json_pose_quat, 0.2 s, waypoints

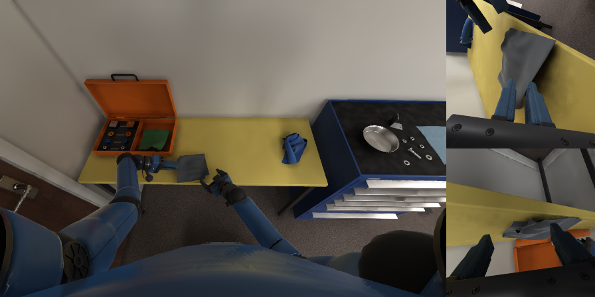R 472 61 39, 62 52 -58, -64 77 0, 90. L 531 245 47, 18 -81 -56, -12 55 -83, 19. Base. Head 0 57. Camera 100 0 887, 54 0 -84, 0 -100 0
{"right": {"position": [0.472, 0.061, 0.039], "rotation": [0.430, -0.303, 0.836, 0.156], "gripper": 0.090}, "left": {"position": [0.531, 0.245, 0.047], "rotation": [0.052, -0.095, 0.878, -0.466], "gripper": 0.019}, "base": [0.000, 0.000, 0.000], "head": [0.000, 1.001]}

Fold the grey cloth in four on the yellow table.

{"left": {"position": [0.530, 0.250, 0.055], "rotation": [0.047, -0.093, 0.885, -0.454], "gripper": 0.026}}
